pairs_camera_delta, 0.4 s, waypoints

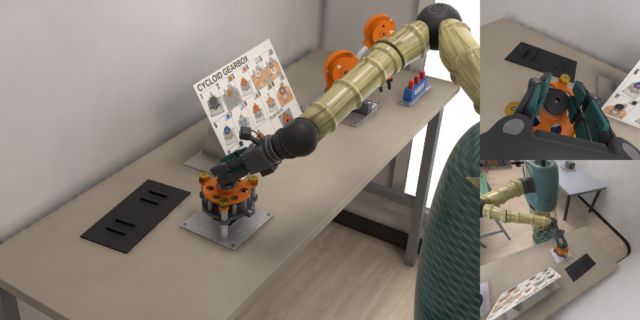R -35 25 1675, -73 33 60, 42 -47 77, 41. Base. Camera 1888, 1 -86 -51

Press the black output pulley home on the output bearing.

position x=+0 y=+6 z=+3 grip=-40 | base forward=+0 left=+0 turn_left=+0.0
